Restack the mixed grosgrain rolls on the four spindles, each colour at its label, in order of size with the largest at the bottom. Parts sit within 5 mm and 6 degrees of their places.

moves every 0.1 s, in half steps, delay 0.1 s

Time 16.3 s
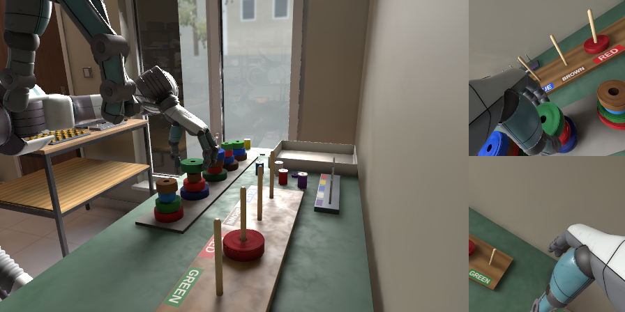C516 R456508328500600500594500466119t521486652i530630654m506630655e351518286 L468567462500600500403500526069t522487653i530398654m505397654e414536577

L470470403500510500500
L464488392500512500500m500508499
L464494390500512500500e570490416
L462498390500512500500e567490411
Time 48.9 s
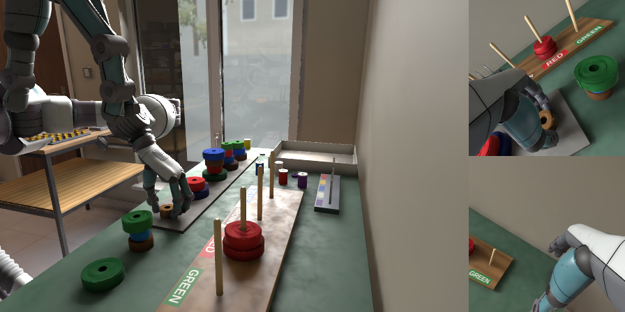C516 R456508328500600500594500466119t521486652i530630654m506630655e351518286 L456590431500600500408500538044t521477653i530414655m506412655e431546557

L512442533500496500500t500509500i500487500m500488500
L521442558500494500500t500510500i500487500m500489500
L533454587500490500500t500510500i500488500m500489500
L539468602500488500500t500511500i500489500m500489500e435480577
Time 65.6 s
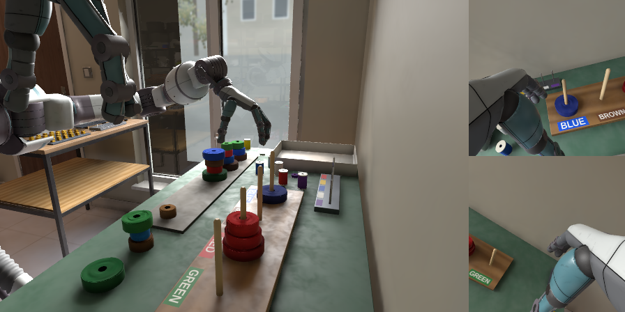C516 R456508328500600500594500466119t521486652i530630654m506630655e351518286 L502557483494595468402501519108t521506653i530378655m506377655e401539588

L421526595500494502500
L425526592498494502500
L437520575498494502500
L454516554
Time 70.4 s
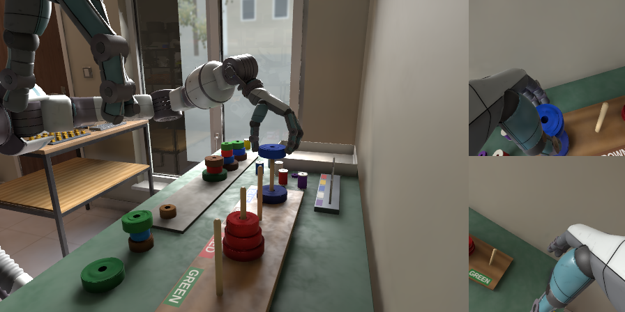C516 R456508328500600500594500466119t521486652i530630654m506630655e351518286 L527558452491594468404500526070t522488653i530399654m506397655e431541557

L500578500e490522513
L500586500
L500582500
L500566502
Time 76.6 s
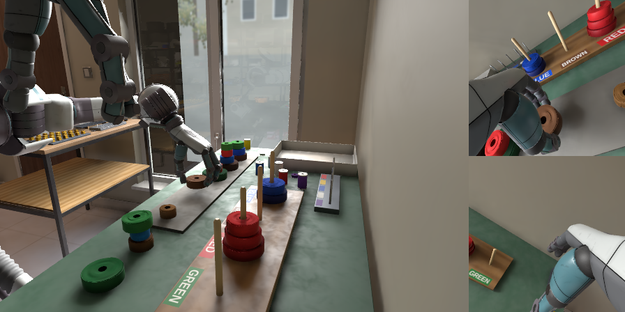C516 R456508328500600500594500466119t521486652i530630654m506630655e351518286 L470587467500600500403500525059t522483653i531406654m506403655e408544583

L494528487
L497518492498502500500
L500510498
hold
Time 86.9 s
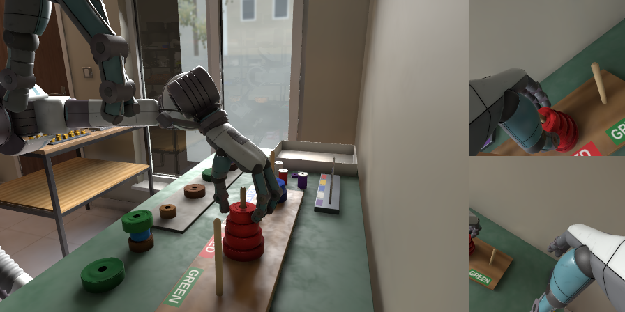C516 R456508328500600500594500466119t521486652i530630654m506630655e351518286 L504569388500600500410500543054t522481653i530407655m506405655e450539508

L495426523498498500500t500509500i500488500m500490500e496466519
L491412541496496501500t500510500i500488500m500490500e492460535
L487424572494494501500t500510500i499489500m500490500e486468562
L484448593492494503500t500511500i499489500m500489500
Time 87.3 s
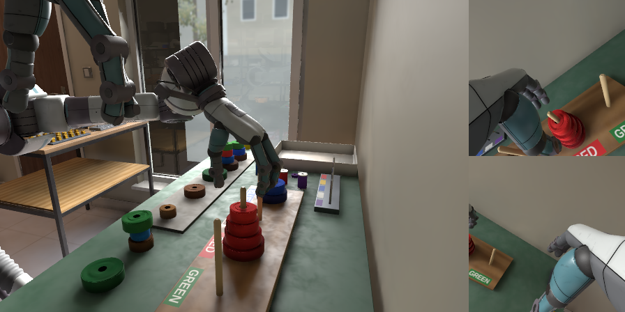C516 R456508327500600500594500466119t521486652i530630654m506630655e351518286 L503554396500600498409501541080t522492653i530392655m506392655e449533515

L480474609493492505500t500511500i500489500m500489500
L480488615493492505500t500511500i500489500m500489500
L478500616492492503500t500511500i500489500m500489500e456514614
L478506616490492503500t500508499i500495500m500492499e450514613
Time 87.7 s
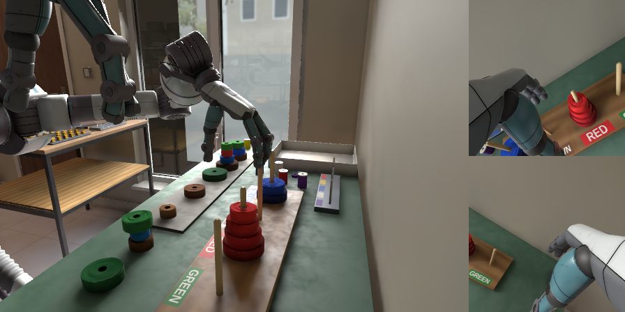C516 R456508328500600500594500466119t521486652i530630654m506630655e351518286 L499550418499600492407502536109t521507653i530377655m506378655e442535536

L478514614490492503500i500496500e445514608
L478528612493492505500
L480540609493492505500m500499500
L479544607493492505500
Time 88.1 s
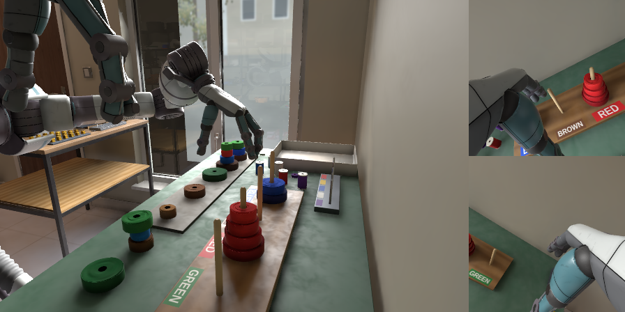C516 R456508328500600500594500466119t521486652i530630654m506630655e351518286 L495555440498599486405502530118t521511652i530373654m506374654e431539558

L479544607492492503500
L479544607492492503500e415506593
L479542607490492503500
L479542607491492505500
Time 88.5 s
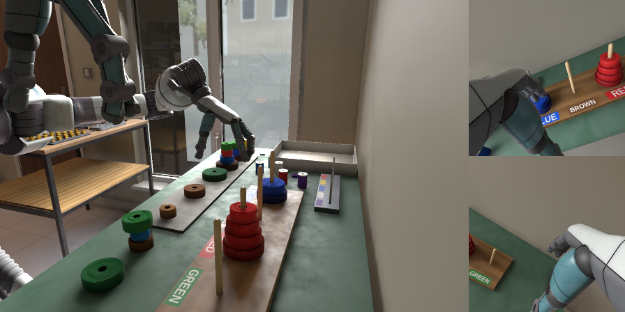C516 R456508328500600500594500466119t521486652i530630654m506630655e351518286 L491563461497598480403502525118t521511652i530373654m506373654e414541577

L479544607493492505500
L481544607492492503500
L481544607492492503500
L479544605492492503500
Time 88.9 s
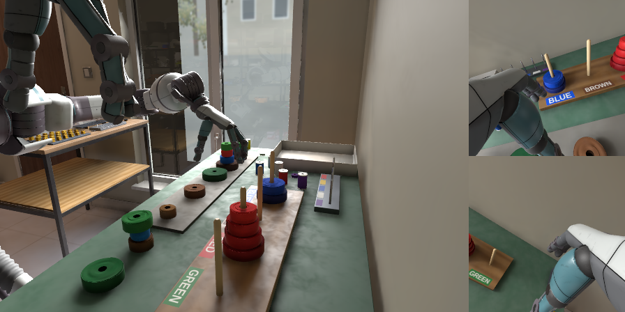C516 R456508328500600500594500466119t521486652i530630654m506630655e351518286 L487572482496597474402501519118t521511652i530373654m506373654e394540592

L479544605492492503500
L479542603492492503500
L485534585492494503500
L487524560494494503500
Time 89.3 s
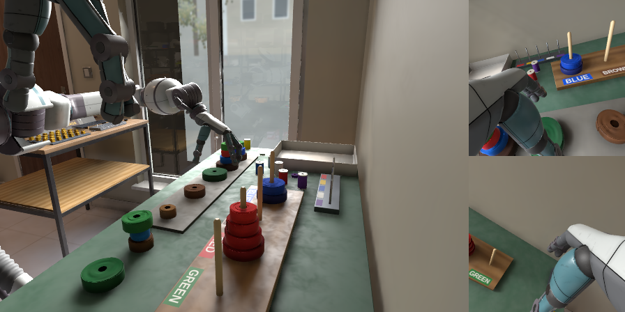C516 R456508328500600500594500466119t521486652i530630654m506630655e351518286 L483580502496595469401501514118t521511652i530373655m506373654e375535602

L494514531
hold
hold
hold
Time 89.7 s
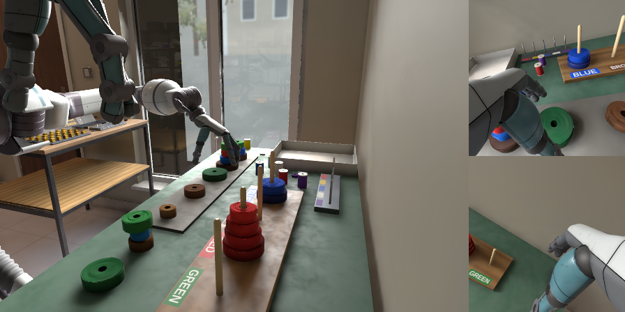C516 R456508328500600500594500466119t521486652i530630654m506630655e351518286 L482582506496594468401500513118t521511652i530373655m506373654e372534603

hold
L500500500
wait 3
L501516490t500494501i500503500m500504500
L501532480t500490501i500507500m500508500
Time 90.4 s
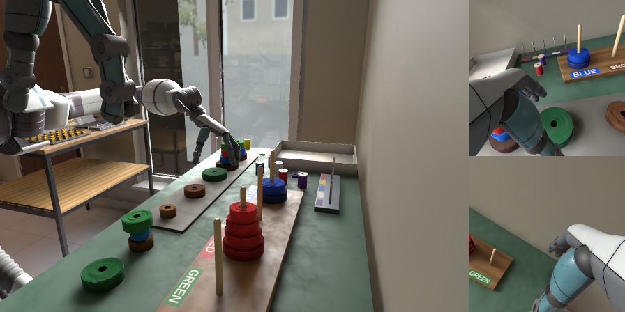C516 R456508328500600500594500466119t521486652i530630654m506630655e351518286 L483583506496595468401500513116t521510653i530374655m506374654e372534603

L501542478t500488501i500509500m500510500
L500538486t500489500i500509500m500511500
L499526494t500490500i500510500m500511500
L500514498t500490500i500510500m500511501
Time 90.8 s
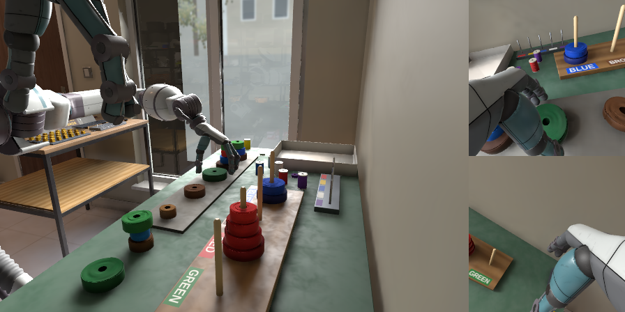C516 R456508328500600500594500466119t521486652i530630654m506630655e351518286 L483590502495595468401500513088t522496654i530386655m506387654e374535602

Lt500502500i500509500m500505500
L500502500t500501500i500499500m501500500
L500502500t500493500i500502500m500501499
L500500500t500483500i500505500m500503500
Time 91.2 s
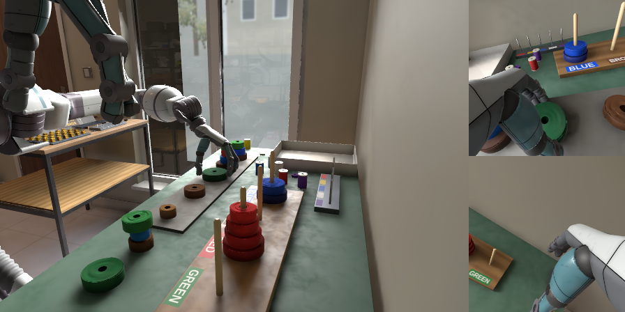C516 R456508328500600500594500466119t521486652i530630654m506630655e351518286 L483591502496595468401500513084t522495653i530391655m506391654e374535602

L502488498t500480500i500511500m500506500
L501474490t500483500
L504452467500504498500t500483499i500512500m500509499
L504440439500506500500
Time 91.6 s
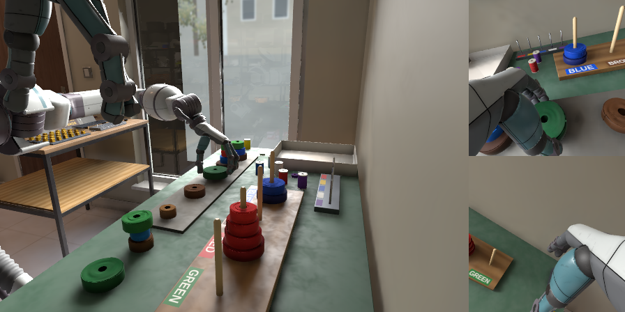C516 R456508328500600500594500466119t521486652i530630654m506630655e351518286 L483586500496595468401500513081t522492654i530391655m506390655e376536602

L509440410500508500500
L510452392500508500500
L511460384500508500500e595520452
L511462382500508500500
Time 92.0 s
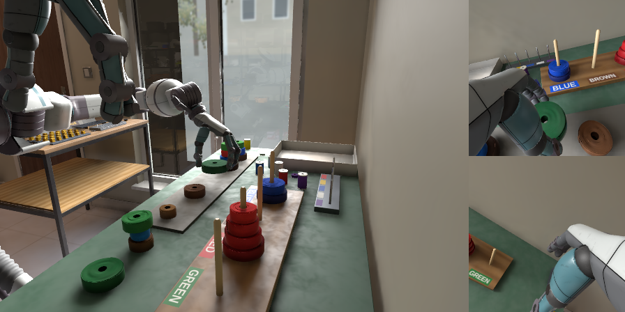C516 R456508328500600500594500466119t521486652i530630654m506630655e351518286 L485575477494594468402500519081t522493653i530392655m506391654e392541594

L511458382500510500500
L509460382500510500500
L511460382500510498500e593506426
L509460382500508498500
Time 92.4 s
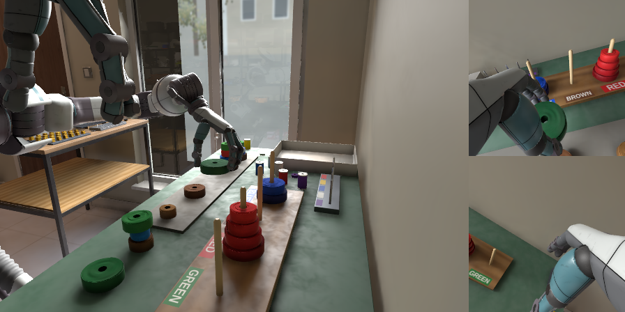C516 R456508328500600500594500466119t521486652i530630654m506630655e351518286 L486568456492595469403500525081t522493653i530392655m506391654e411543580

L509460382500508500500
L509460382500508500500
L511460382500510498500e577492408
L511460384500510498500e572486402
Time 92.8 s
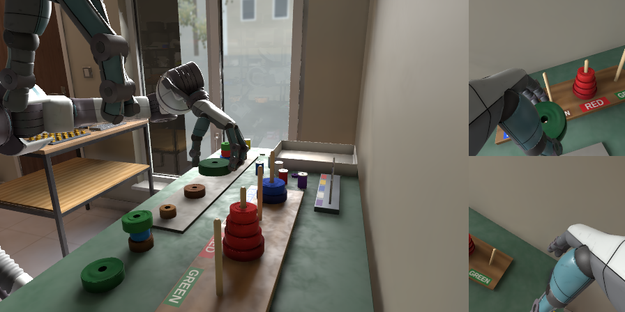C516 R456508328500600500594500466119t521486652i530630654m506630655e351518286 L488560433490595469405500531081t522493653i530392655m506391654e428543561

L511460384500510498500e566482401
L509462384500508500500e562484397
L509460382498508500500e555482396
L509462382498508500500e551482391
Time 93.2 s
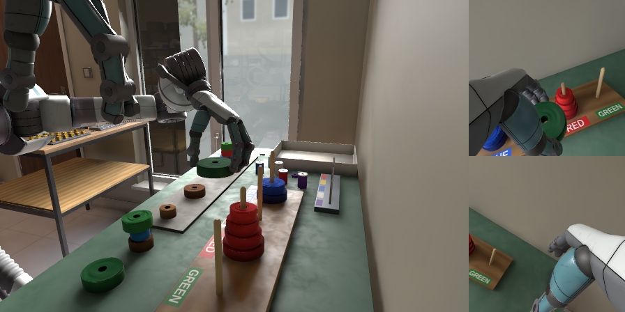C516 R456508328500600500594500466119t521486652i530630654m506630655e351518286 L490552409488595470407499537081t522493653i530392655m506391654e440539540

L511470380500508498500e544480390
L511482378500508498500e538486390
L510492376498510498500e533492391
L513500377498510498500e527496392
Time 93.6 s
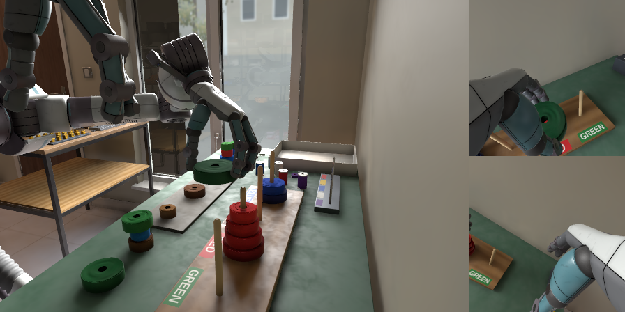C516 R456508328500600500594500466119t521486652i530630654m506630655e351518286 L491548385486595471410499543081t522493653i530392655m506391654e448536518

L513504377500508498500e520494391
L511506382500508498500e516494387
L507508400498506498500e510498406
L507508427498504498500e504500437
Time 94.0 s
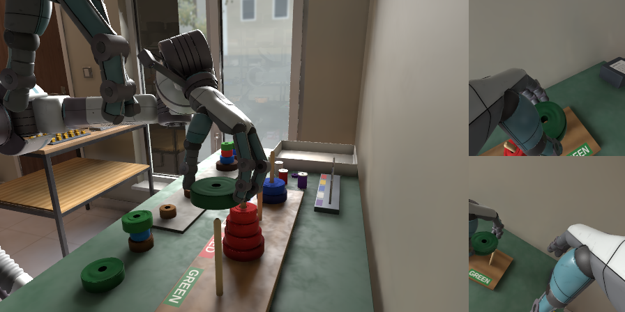C516 R456508327500600500594500466119t521486652i530630654m506630655e351518286 L493549360484595472413499549081t522493653i530392655m506391654e451535496

L505508463498502498500
hold
hold
hold
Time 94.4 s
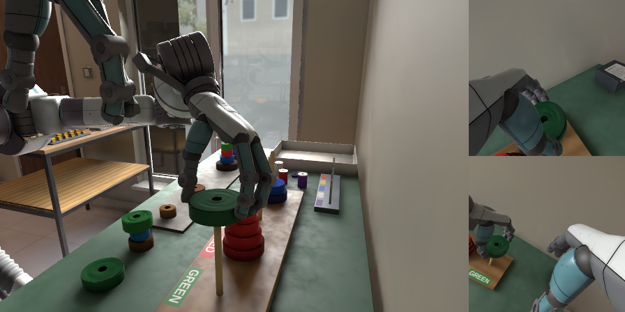C516 R456508328500600500594500466119t521486652i530630654m506630655e351518286 L494550357484595472413500549081t522493653i530392655m506391654e451535492

hold
L498508500
L498516502
L498524502
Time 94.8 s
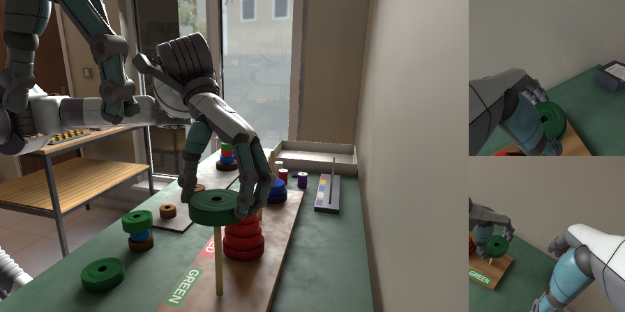C516 R456508328500600500594500466119t521486652i530630654m506630655e351518286 L493551357484595471413500549081t522493653i530392655m506391654e451536492

L500528502
L500542500
L500558500
L500580498e499538508
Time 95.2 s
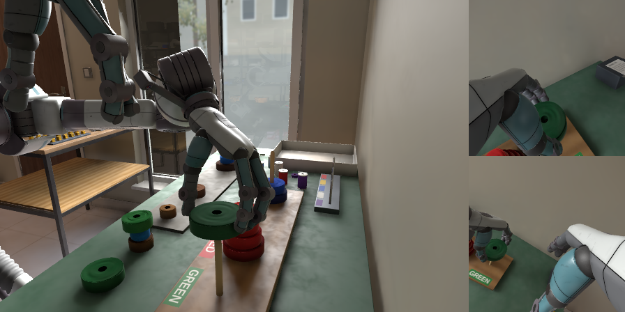C516 R456508328500600500594500466119t521486652i530630654m506630655e351518286 L493559357484595471413500549081t522493653i530392655m506391654e451540493

L500596500e498544512
L500606500e496550513
L500604502e495552511
L500584500
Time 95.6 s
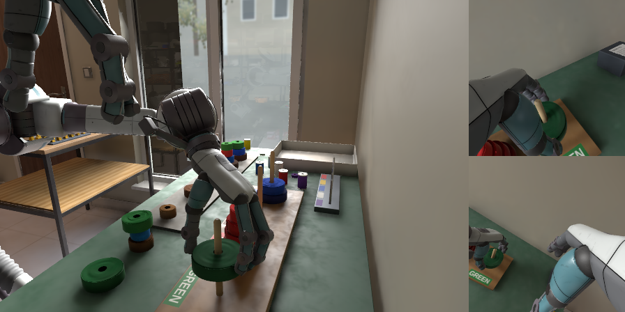C516 R456508328500600500594500466119t521486652i530630654m506630655e351518286 L493579357484595472413500549081t522493653i530392655m506391654e451550496

L500560500
L500532500
L500520500
hold
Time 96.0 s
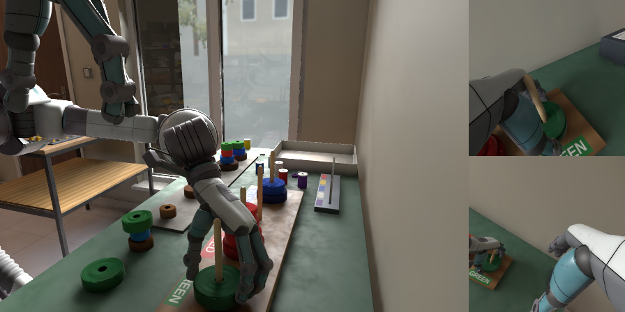C516 R456508328500600500594500466119t521486652i530630654m506630655e351518286 L493588357484595471413501549081t522493653i530392655m506391654e450555497

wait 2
Lt501486500i499508500m501506500
L500500500t500495500i500503500m500502500
Lt500501500i500499500m500499500
hold
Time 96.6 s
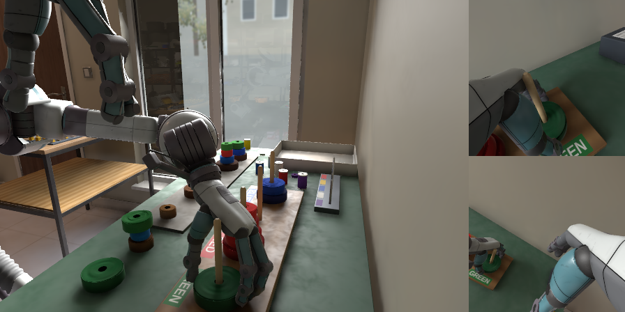C516 R456508328500600500594500466119t521486652i530630654m506630655e351518286 L493588357484595472413500549084t522495653i530391655m506390654e450555496

L500498500i500499500m500499500
L500494500t500501500i500499500m500499500
L498478500t500503500i500497500m500497500
L494454503t500507500i500493500m500493500
L488422503t500509500i500491500m500491500e504458501
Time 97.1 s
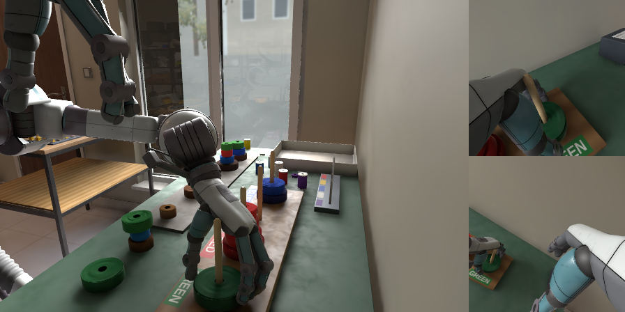C516 R456508328500600500594500466119t521486652i530630654m506630655e351518286 L493585357484595471413500549088t522497653i530388655m506388654e450553496

L483400506t500508500i500491500m500492500e506444499
L479386507m500495500e506438497
L477390509e504442499
L471392510500502502500e502444500
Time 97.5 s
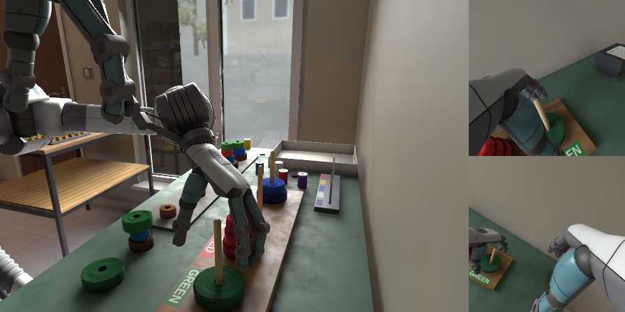C516 R456508328500600500594500466119t521486652i530630654m506630655e351518286 L489563358485594471413501549107t522506653i530378655m506378654e451542497

L461404513e501450504
L440436520502504500500e498468518
L421476526e497490537
L411522531500504500500e495514543
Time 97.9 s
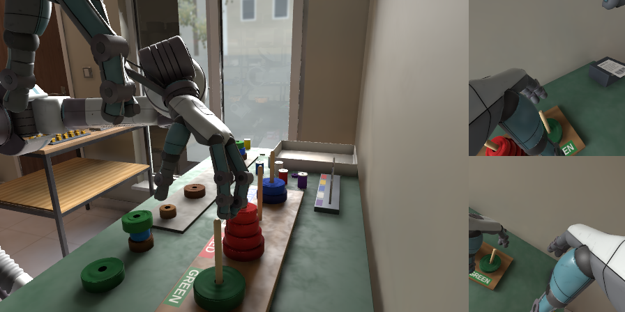C516 R456508328500600500594500466119t521486652i530630654m506630655e351518286 L480550361484595472414500550108t522506653i530378655m506378654e451535500

L413552531500504502500e494530549
L415574529e493540543
L419582526500504502500e493542537
L421584526500504502500e491544539
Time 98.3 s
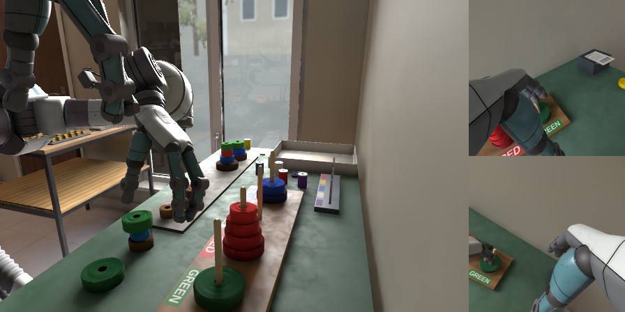C516 R456508328500600500594500466119t521486652i530630654m506630655e351518286 L463559368484595472415501552108t522506653i530378655m506378654e450542509

L421582526500504502500
L421580528500504502500
L423578526
L438564520e493532521
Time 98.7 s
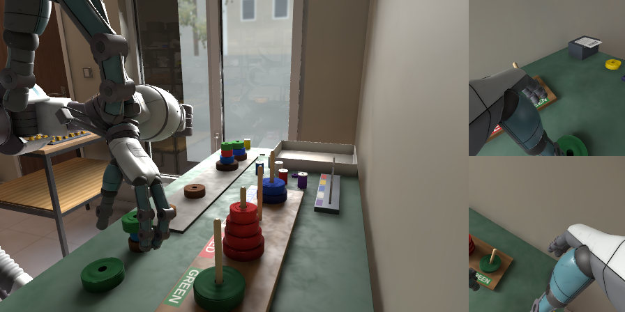C516 R456508328500600500594500466119t521486652i530630654m506630655e351518286 L447576373483594472416501554108t522506653i530378655m506378654e448552516

L455546514502502502500
L477524507
L490510503500502500500
hold
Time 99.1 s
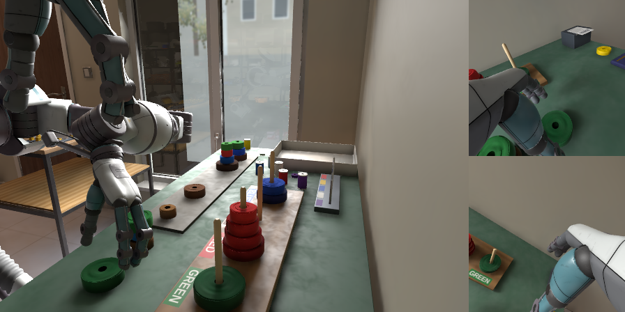C516 R456508328500600500594500466119t521486652i530630654m506630655e351518286 L439584376482595473416500555108t522506653i530378655m506378654e447555518

hold
hold
L495516491t500496500i500503500m500504500
L490534481t500493500i500506500m500507500
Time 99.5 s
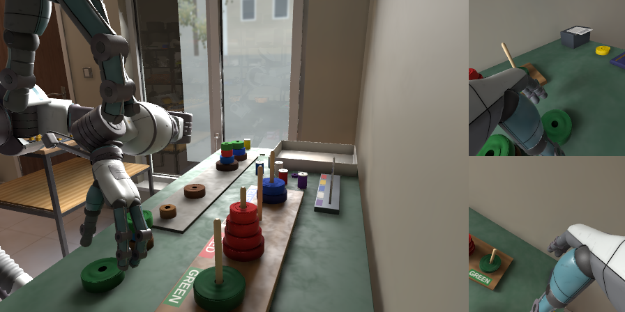C516 R456508328500600500594500466119t521486652i530630654m506630655e351518286 L439585375483594472416501555106t522505653i530379655m506379654e447555517

L487546479t500490500i500509500m500510500
L492540485t499489500i500510500m500511500
L497526492t499489500i500511500m500511500
L500514498t500489500i500511500m500511500
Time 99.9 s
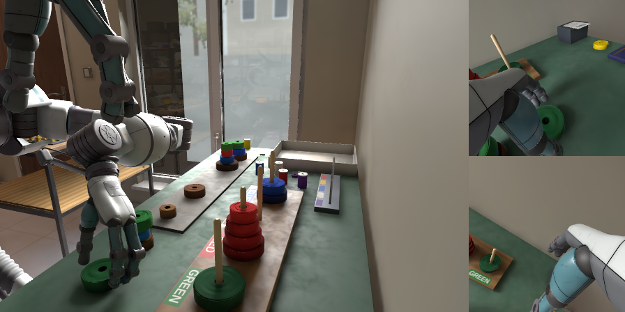C516 R456508328500600500594500466119t521486652i530630654m506630655e351518286 L437592372482594473417500555080t521492653i530391655m506392654e447560514

Lt500491500i500510500m500505500
Lt500503500i500504500m500501500
Lt500499500i500501500m500501500
L500500500t500491500i500504500m500504500
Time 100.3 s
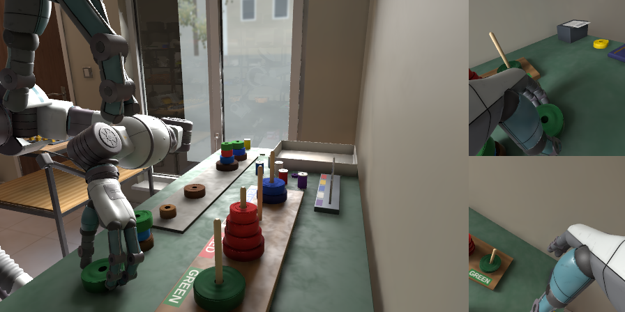C516 R456508328500600500594500466119t521486652i530630654m506630655e351518286 L437593372482594472417500555073t522490653i530398655m506396655e447561514

L502490500t501482499i500508499m500506499e502486500
L506474499t501482499i500510499m500506499
L522446495t501481499i499512499m500508499
L539424489t500482498m500509499
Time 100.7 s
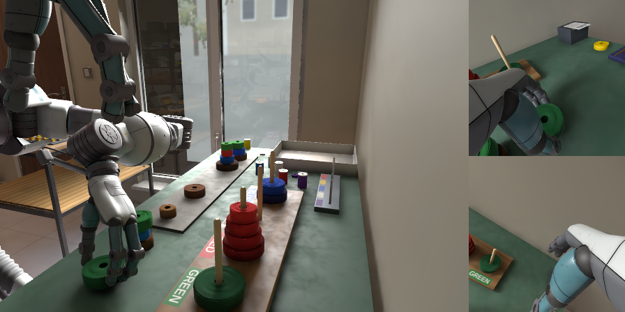C516 R456508328500600500594500466119t521486652i530630654m506630655e351518286 L439588372482594472417500555069t522487653i530399655m505397654e447557514

L562414482500498500500e511448478
L576418478502496500500t500481498m501508499e511448476
L584420477e509450477
L586418477500496500500e509456473
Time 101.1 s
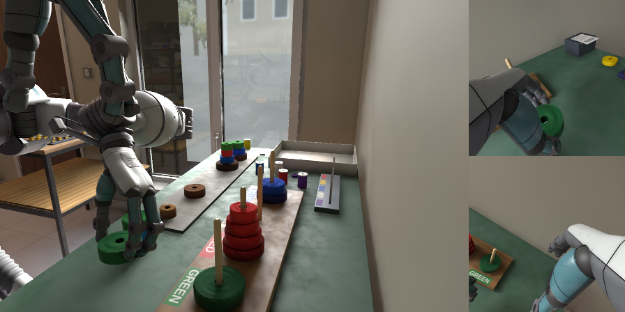C516 R456508328500600500594500466119t521486652i530630654m506630655e351518286 L453572368483595473416500554069t522488653i530399655m506397655e450547509

L588420479e508458469
L588422477e508460465
L590422476500496498500e505458463
L589428475e505460457
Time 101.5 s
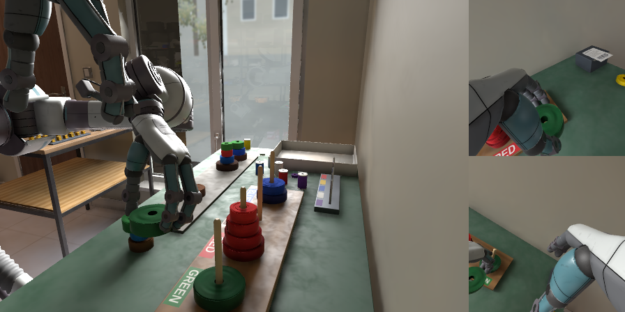C516 R456508328500600500594500466119t521486652i530630654m506630655e351518286 L470556363482595473415499552069t521488653i530399655m506397655e451539503

L597446474498494498500e504470455
L601472473e504484453
L590498478500496498500e503496459
L566506483e501498474
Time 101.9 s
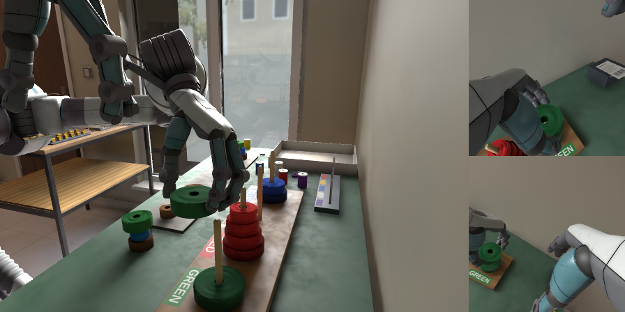C516 R456508328500600500594500466119t521486652i530630654m506630655e351518286 L489548358483595472414499550069t521488653i530399655m506397655e451535493

L535508491
L512504497498498498500
L500500500
hold
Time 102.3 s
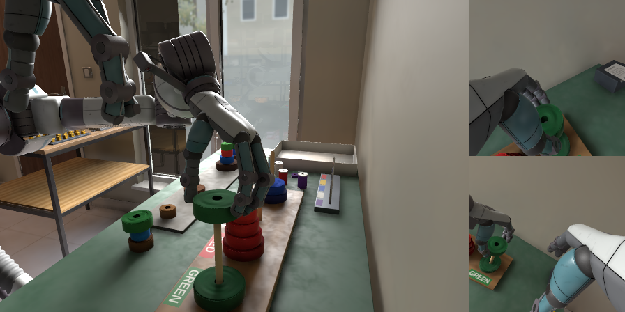C516 R456508328500600500594500466119t521486652i530630654m506630655e351518286 L493549357484594471413500549069t521488653i530399655m506397655e451535492

hold
L498508500
L498516500
L498524500
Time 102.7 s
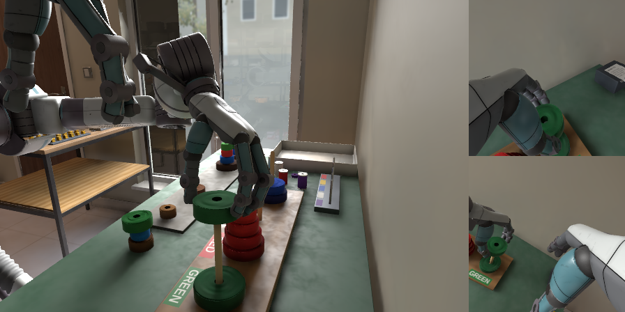C516 R456508328500600500594500466119t521486652i530630654m506630655e351518286 L493551357484594471413500549069t521488653i530399655m506397655e451536492

L500530500
L500538500
L500548500
L500564500e499528508
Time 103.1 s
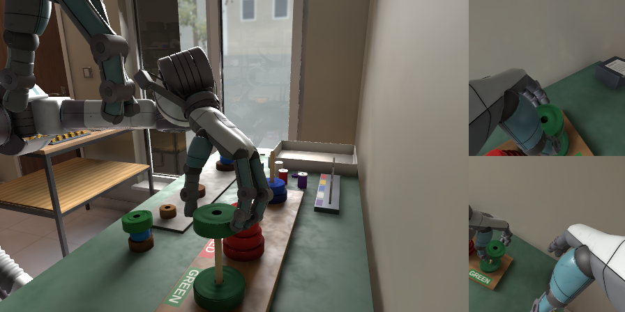C516 R456508328500600500594500466119t521486652i530630654m506630655e351518286 L493558357484594471413500549069t521488653i530399655m506397655e451540493

L500578500
L500586500
L498584498
L500568500
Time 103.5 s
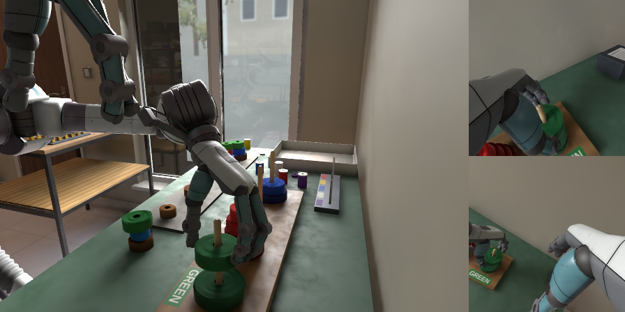C516 R456508328500600500594500466119t521486652i530630654m506630655e351518286 L493574357484595471413500549069t521488653i530399655m506397655e451548495

L500548500e499520504
L500528500
L498518500
L500508500
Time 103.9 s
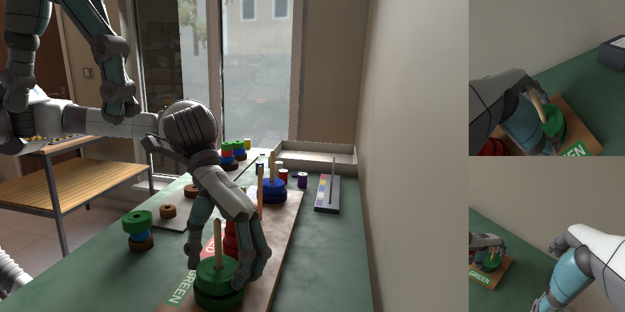C516 R456508328500600500594500466119t521486652i530630654m506630655e351518286 L493582356484594471413500549069t521488653i530399655m506397655e451552496

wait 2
Lt500490500i500505500m500504500
L500500500t499500500i499500500m500501500
Lt500501500i500499500m500499500
hold
Lt501500500i500499500m500499500
L500496500t500501500i500499500m500498500
L498476502t500504500i500494500m500495500
